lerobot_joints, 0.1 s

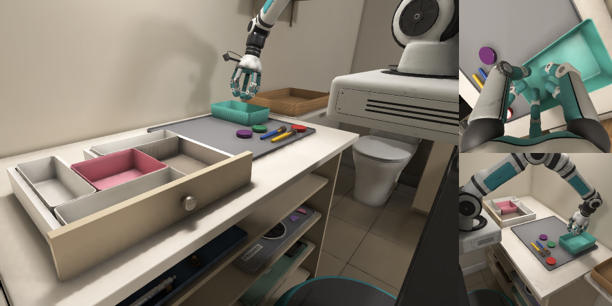R joints 21 46 84 21 60 58, 638 -141 917, 0 32 -95, -1 -95 -32, 34, tips 0 -25 146, 24 -8 147, 15 20 147, -15 20 147, -24 -7 146. Torso joints 694. Base. Camera -16 703 1103, 59 -71 -38, -76 -65 4
{"j1.pos": 21.2, "j2.pos": 45.6, "j3.pos": 83.5, "j4.pos": 20.6, "j5.pos": 59.5, "j6.pos": 57.8, "grip.pos": 22, "thumb_x.pos": 0.0, "thumb_y.pos": -25.1, "thumb_z.pos": 146.2, "index_x.pos": 24.1, "index_y.pos": -7.7, "index_z.pos": 146.8, "middle_x.pos": 14.6, "middle_y.pos": 20.5, "middle_z.pos": 146.5, "ring_x.pos": -14.8, "ring_y.pos": 20.2, "ring_z.pos": 146.8, "little_x.pos": -24.3, "little_y.pos": -7.2, "little_z.pos": 146.2, "t1.pos": 694.1, "forward.pos": 0.0, "left.pos": 0.0, "turn_left.pos": 0.0}

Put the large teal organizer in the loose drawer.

{"j1.pos": 24.9, "j2.pos": 50.6, "j3.pos": 74.7, "j4.pos": 19.5, "j5.pos": 63.9, "j6.pos": 55.8, "grip.pos": 22, "thumb_x.pos": 0.0, "thumb_y.pos": -25.5, "thumb_z.pos": 146.1, "index_x.pos": 24.2, "index_y.pos": -7.8, "index_z.pos": 146.8, "middle_x.pos": 14.7, "middle_y.pos": 20.6, "middle_z.pos": 146.5, "ring_x.pos": -14.6, "ring_y.pos": 20.7, "ring_z.pos": 146.8, "little_x.pos": -24.4, "little_y.pos": -7.3, "little_z.pos": 146.2, "t1.pos": 694.1, "forward.pos": -0.2, "left.pos": 0.0, "turn_left.pos": 0.0}
